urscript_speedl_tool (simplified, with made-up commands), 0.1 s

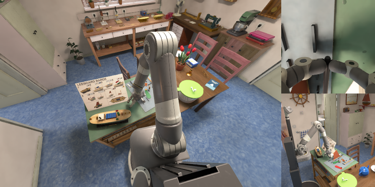R -23 820 502, -2 99 15, -86 6 -50, 3, tips 0 -15 158, 30 109 169, 0 11 160, -30 100 174. Camera 870, 0 82 58, 100 0 0

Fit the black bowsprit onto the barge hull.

speedl(in_tool([0.022, -0.001, -0.026, 0.00, 0.00, 0.00]), a=5)
rq_move(255)
set_thumb([0.000, 0.000, 0.000])
set_index([0.000, -0.011, 0.005])
set_middle([0.000, 0.000, 0.000])
set_ring([0.000, 0.000, 0.000])
